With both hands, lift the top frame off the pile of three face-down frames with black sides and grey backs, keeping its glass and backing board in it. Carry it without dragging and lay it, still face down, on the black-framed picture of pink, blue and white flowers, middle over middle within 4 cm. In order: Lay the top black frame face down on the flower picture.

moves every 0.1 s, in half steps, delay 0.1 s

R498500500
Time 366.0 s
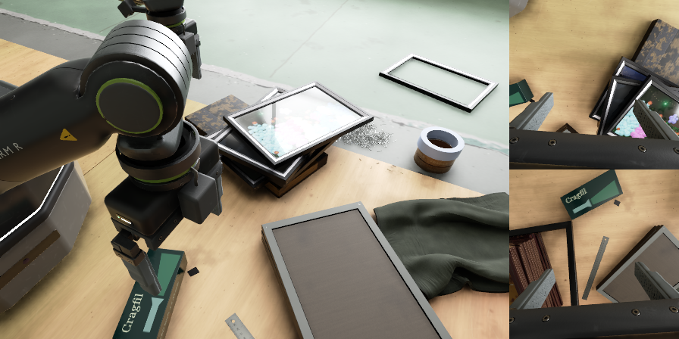C545 R478588304500600500547500588110e410559302 L458596405500600500547500588110e425561466

R498506500 L500506500
R500518500e502514498 L498520500e504514501
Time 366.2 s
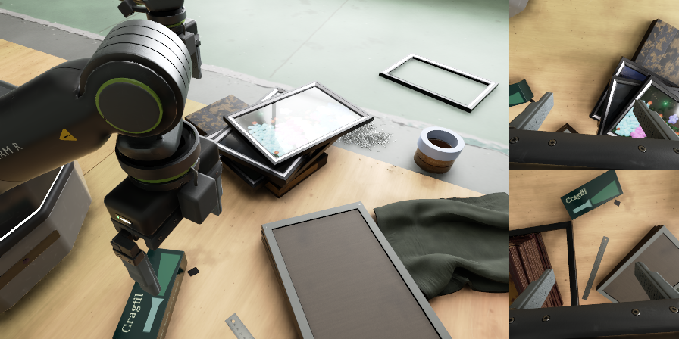C545 R478587304500600500547500588110e410559302 L459596405500600500547500588110e425561466

R500530500e502526498 L498530500e504526501
R498530500e502526498 L500528500e506522501
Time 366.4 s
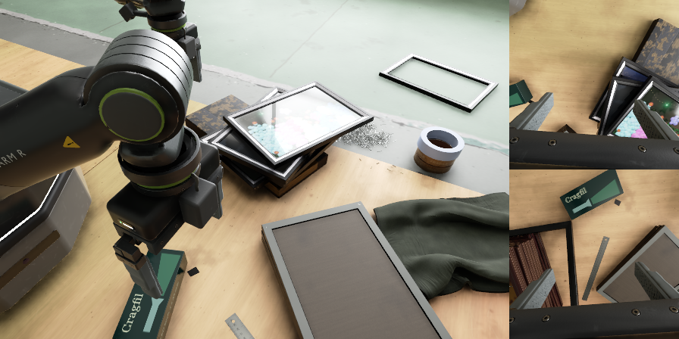C545 R478590304500600500547500588110e410561302 L458599405500600500547500588110e425563466

R498514500e502510498 L500514500e504510501
hold
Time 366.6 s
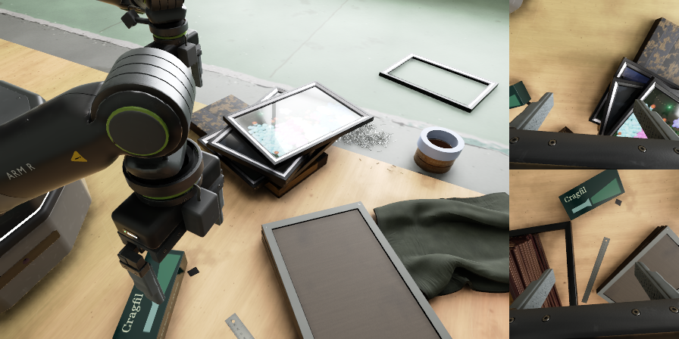C545 R478593304500600500547500588110e410564302 L458601405500600500547500588110e425566466

hold
hold
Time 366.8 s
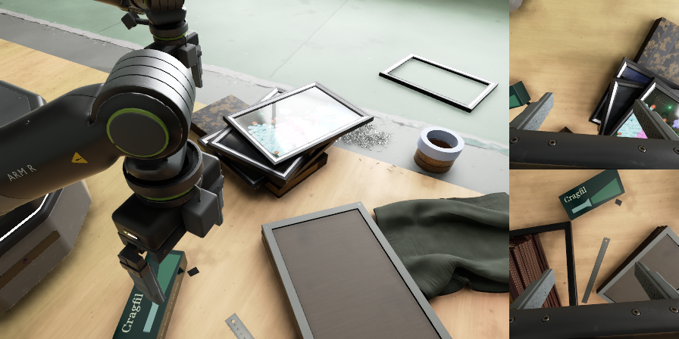C545 R478593304500600500547500588110e410564302 L458601405500600500547500588110e425567466

hold
L523508499500508500493
L549518500500516500471
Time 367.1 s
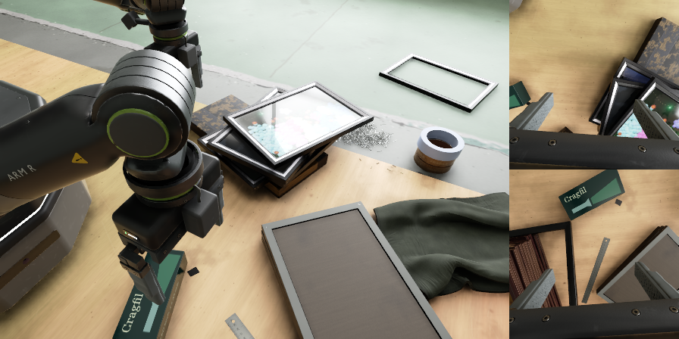C545 R478593304500600500547500588110e410564302 L458601405500600500547500588110e425567466

L569526501500522500500
L584532502500526498460
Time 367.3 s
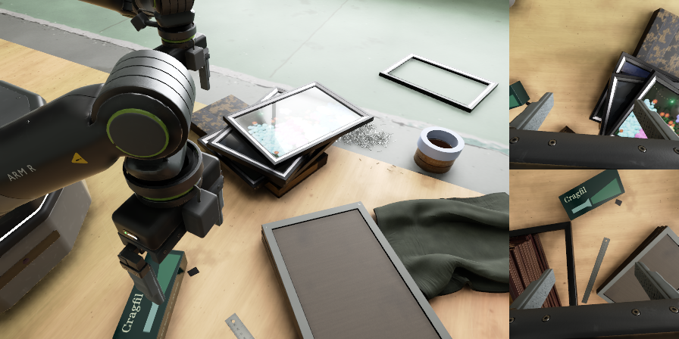C545 R478593304500600500547500588110e410564302 L464603405499600500552500585110e426570463

L592540502500528498460
L594546502500528498460
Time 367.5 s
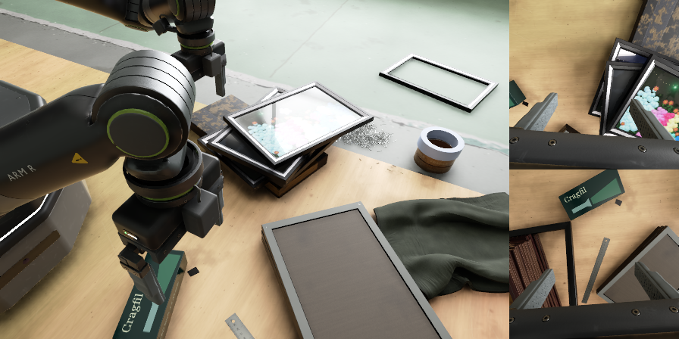C545 R478593304500600500547500588110e410564302 L473607405499600500560501580092e428575458

L592554502500528498469
L588560501500528498500
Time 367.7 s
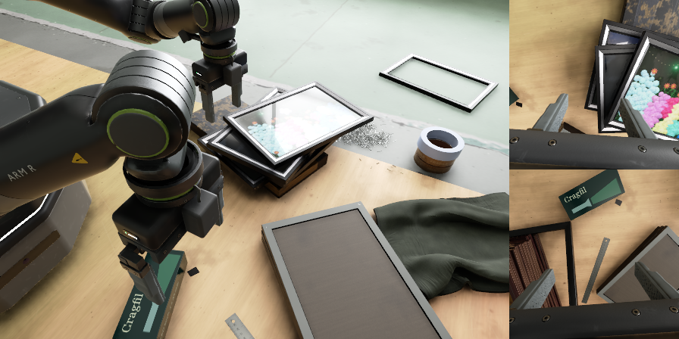C545 R478593304500600500547500588110e410564302 L483612405499600500568501573063e432580451

L578564501500524498500
L563566501501520496500
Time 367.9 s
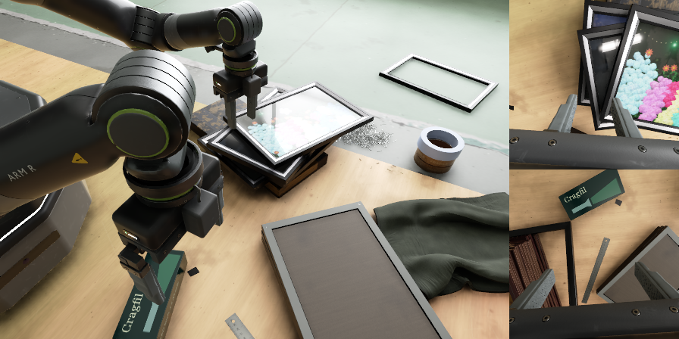C545 R478593304500600500547500588110e410564302 L493618405499600499576501565047e435583444

L538562502501514496500
L520552502
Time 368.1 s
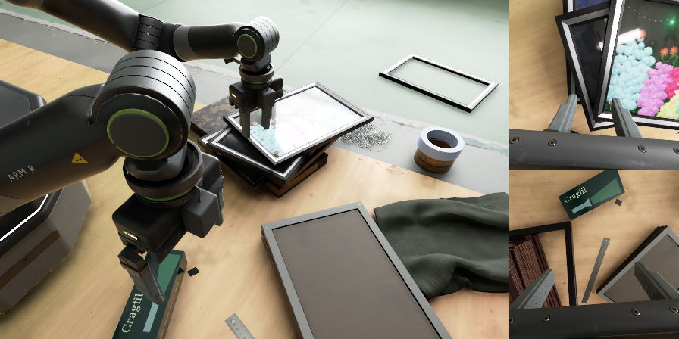C545 R478593304500600500547500588110e410564302 L500625405499600499581501559047e437586438

L510528500
hold
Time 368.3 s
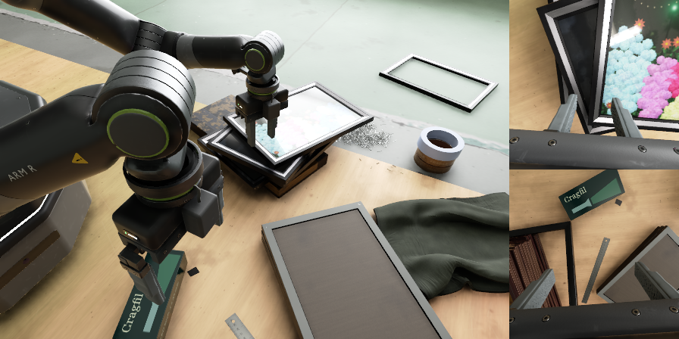C545 R478593304500600500547500588110e410564302 L502631405499600500582501557047e437588435

L500500500
hold
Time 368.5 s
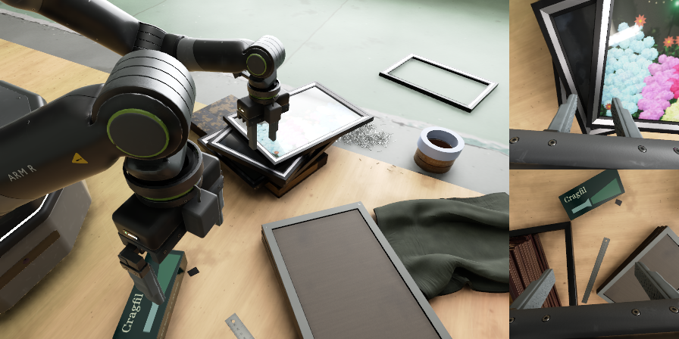C545 R478593304500600500547500588110e410564302 L503632405500600500582500557047e437588435

L500502500
L500516500
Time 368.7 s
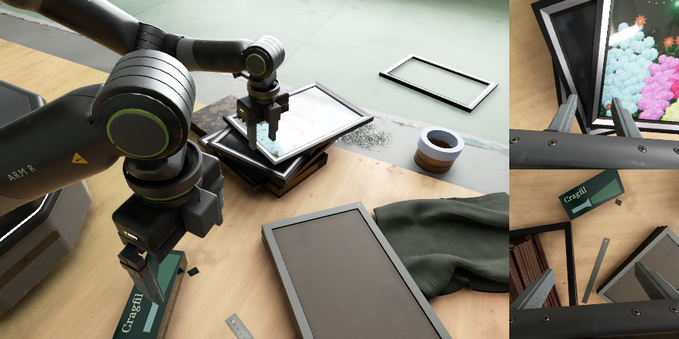C545 R478593304500600500547500588110e410564302 L502632405500600500582500557047e436588435

L500528498
L500530500
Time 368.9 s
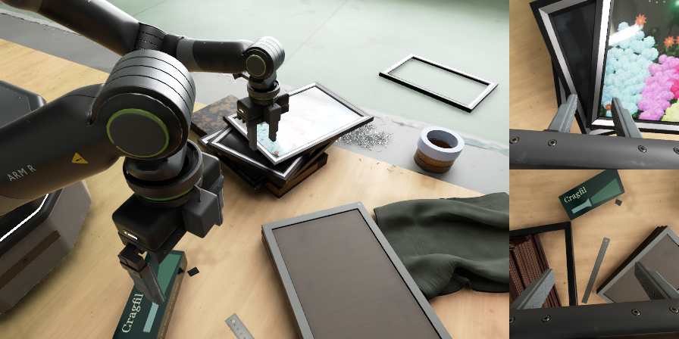C545 R478593304500600500547500588110e410564302 L503634405500600500582500557047e436589434

L500522500
L498518500
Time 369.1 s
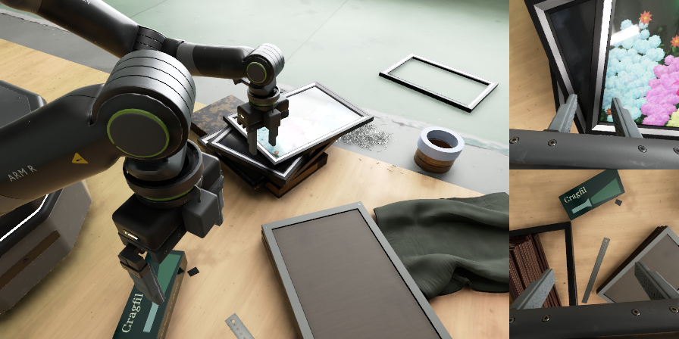C545 R478593304500600500547500588110e410564302 L503637405500600500582500557047e436590433

L500514500
hold
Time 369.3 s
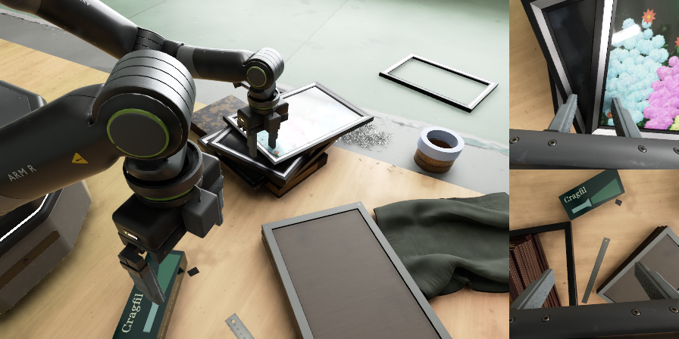C545 R478593304500600500547500588110e410564302 L503639405500600500582500557046e435590433

hold
L500504500
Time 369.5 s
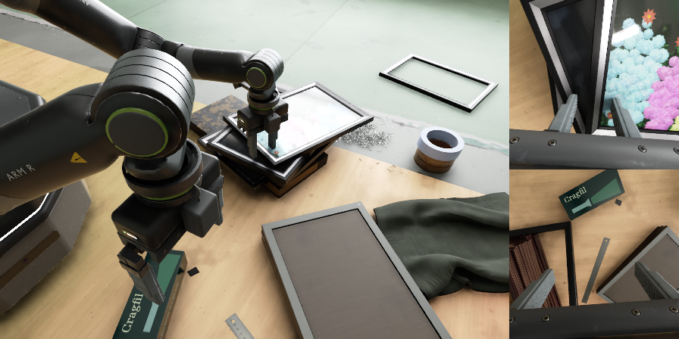C545 R478593304500600500547500588110e410564302 L503639405500600500582500557046e435590433

L500500500500500500460
L500498500500500500460
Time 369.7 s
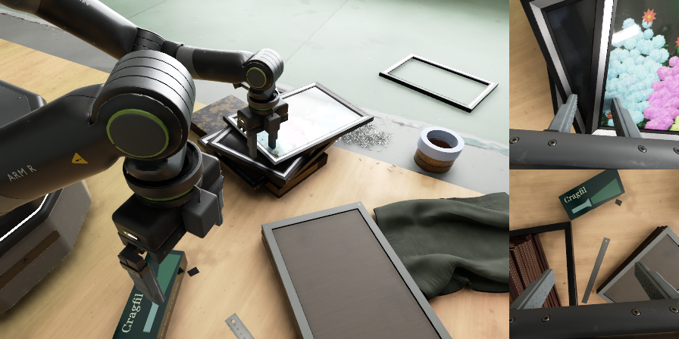C545 R478593304500600500547500588110e410564302 L502639405500600500582500557047e435590433

L500498500500502500460
hold
L500500500500500500500
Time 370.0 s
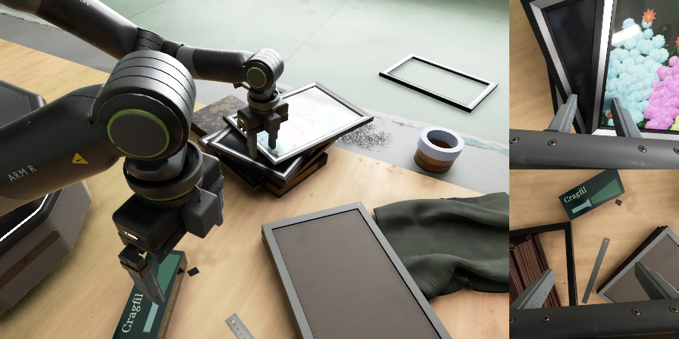C545 R478593304500600500547500588110e410564302 L503639405500600500582500557047e435590433

L500500500500498500460
hold
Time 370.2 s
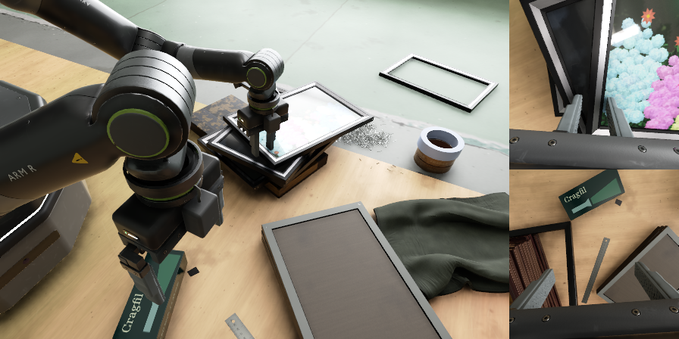C545 R478593304500600500547500588110e410564302 L503639405500600500582500557026e435590433

L500500500500500500500
L498500498
